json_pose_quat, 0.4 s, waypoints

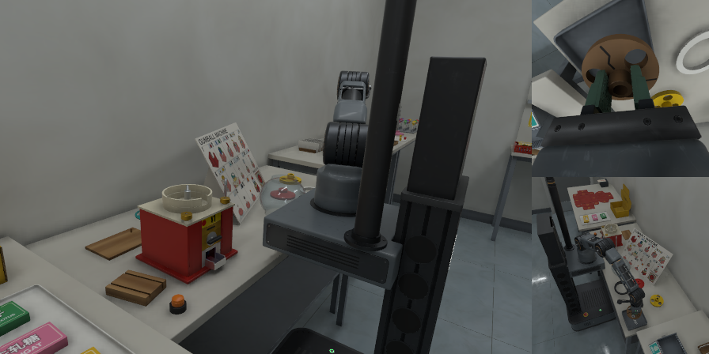R 248 -551 101, -1 2 -100, 24 97 2, 29. Base. Camera -221 855 464, 50 -82 -29, -85 -53 5
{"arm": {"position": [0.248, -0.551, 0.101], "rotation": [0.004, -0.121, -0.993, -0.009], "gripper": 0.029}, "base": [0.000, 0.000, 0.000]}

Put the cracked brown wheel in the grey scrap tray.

{"arm": {"position": [0.247, -0.563, 0.091], "rotation": [0.004, -0.121, -0.993, -0.005], "gripper": 0.000}, "base": [0.000, 0.000, 0.001]}
